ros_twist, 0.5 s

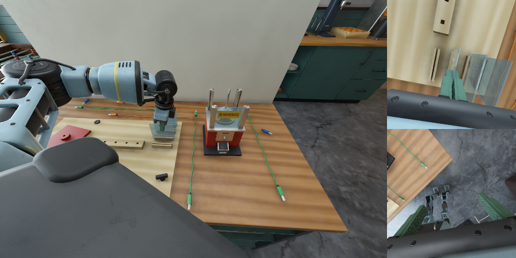R 378 -281 405, -1 1 -100, 0 -100 -1, 110. L 453 391 89, -10 18 -98, 88 48 0, 2. Base. Head 32 45. Camera 155 43 520, 60 37 -71, 53 -85 0

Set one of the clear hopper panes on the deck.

right_twist: {linear: {x: 0.000, y: 0.000, z: 0.000}, angular: {x: 0.00, y: 0.00, z: 0.00}}
right_gripper: {position: 0.110}
left_twist: {linear: {x: 0.035, y: -0.049, z: 0.179}, angular: {x: 0.00, y: -0.01, z: -0.29}}
left_gripper: {position: 0.000}
cmd_vel: {linear: {x: 0.000, y: 0.000}, angular: {z: 0.000}}
head: {pan: 0.00, tilt: 0.00}
